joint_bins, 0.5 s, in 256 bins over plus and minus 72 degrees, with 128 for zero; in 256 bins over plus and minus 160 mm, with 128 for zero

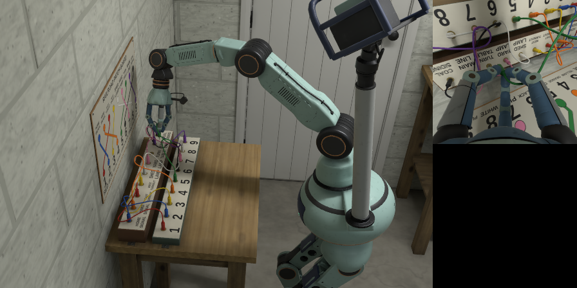R joints 19 41 61 24 77 -74, 595 -107 181, 4 36 -93, 65 70 30, 6, tips 0 -16 148, 7 5 146, -6 5 146. Torso joints 275. Base. Camera 253 1469 1239, 7 -82 -57, -100 -9 2

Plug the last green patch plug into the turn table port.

128 134 130 130 118 116 0 128 128 128 128 128 128 128 128 128 128 128 128 128
